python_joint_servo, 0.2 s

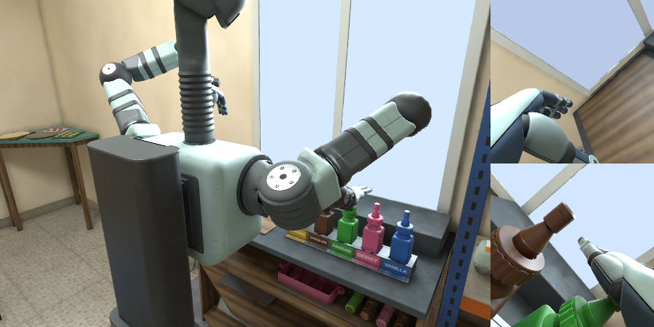R joints 121 26 36 128 43 62 -2, 517 -164 126, 44 -1 -90, 90 -1 44, 25, tips 47 87 62, 22 121 82, 4 129 86, -15 122 82. L joints 170 53 47 109 81 -17 -35, 440 332 393, 0 0 -100, -99 -17 0, 81, tips 13 10 103, 18 -89 104, 3 -89 105, -11 -90 102. Torso joints 701. Base. Camera -387 -489 593, 73 61 -32, 64 -77 -2
right.servo_j([2.114, 0.462, 0.629, 2.237, 0.743, 1.085, -0.027])
right.gripper.move(0.025)
right.move_thumb(0.047, 0.087, 0.062)
right.move_index(0.022, 0.121, 0.082)
right.move_middle(0.004, 0.129, 0.086)
right.move_ring(-0.015, 0.122, 0.082)
left.servo_j([2.959, 0.925, 0.828, 1.895, 1.414, -0.296, -0.612])
left.gripper.move(0.081)
left.move_thumb(0.013, 0.010, 0.103)
left.move_index(0.018, -0.089, 0.104)
left.move_middle(0.003, -0.089, 0.105)
left.move_ring(-0.011, -0.090, 0.102)
torso.move(0.701)
base.move(0.000, 0.000, 0.000)

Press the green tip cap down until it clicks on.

right.servo_j([2.128, 0.463, 0.655, 2.261, 0.813, 1.105, 0.034])
right.move_thumb(0.047, 0.087, 0.063)
right.move_middle(0.004, 0.128, 0.086)
right.move_ring(-0.015, 0.123, 0.081)
left.servo_j([2.966, 0.929, 0.828, 1.898, 1.419, -0.298, -0.615])
